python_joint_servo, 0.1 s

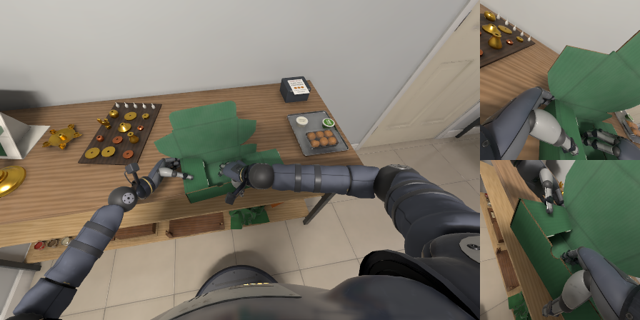R joints 44 36 -83 106 17 -51 51, 465 -41 812, 7 3 -100, 83 56 8, 96, tips 16 -8 123, 21 106 124, 4 106 125, -13 107 122, -28 104 102. L joints 7 34 -28 95 70 -24 44, 528 110 869, 13 -92 -36, -96 -21 17, 96, tips 18 8 123, 21 -103 125, 4 -107 126, -12 -107 122, -28 -104 102. Torso joints 760. Base. Head -10 55. Camera 117 -12 1461, 57 -10 -82, -17 -98 0
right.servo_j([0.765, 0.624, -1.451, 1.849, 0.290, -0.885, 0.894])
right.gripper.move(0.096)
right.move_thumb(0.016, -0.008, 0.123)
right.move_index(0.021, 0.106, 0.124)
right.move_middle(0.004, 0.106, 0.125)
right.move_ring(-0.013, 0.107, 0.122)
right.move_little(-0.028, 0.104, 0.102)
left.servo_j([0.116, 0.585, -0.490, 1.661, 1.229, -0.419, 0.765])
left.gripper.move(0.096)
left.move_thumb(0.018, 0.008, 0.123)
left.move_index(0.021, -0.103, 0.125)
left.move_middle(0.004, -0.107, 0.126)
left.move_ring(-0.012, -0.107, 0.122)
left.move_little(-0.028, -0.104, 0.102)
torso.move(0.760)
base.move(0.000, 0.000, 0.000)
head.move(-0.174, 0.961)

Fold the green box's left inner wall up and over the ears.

right.servo_j([0.783, 0.602, -1.474, 1.796, 0.372, -0.897, 0.861])
right.gripper.move(0.084)
right.move_thumb(0.015, -0.008, 0.123)
right.move_index(0.021, 0.105, 0.124)
right.move_middle(0.004, 0.099, 0.128)
left.servo_j([0.127, 0.585, -0.502, 1.646, 1.249, -0.418, 0.736])
left.move_thumb(0.014, 0.009, 0.123)
left.move_index(0.021, -0.104, 0.125)
left.move_middle(0.004, -0.106, 0.126)
left.move_ring(-0.013, -0.107, 0.122)
torso.move(0.759)
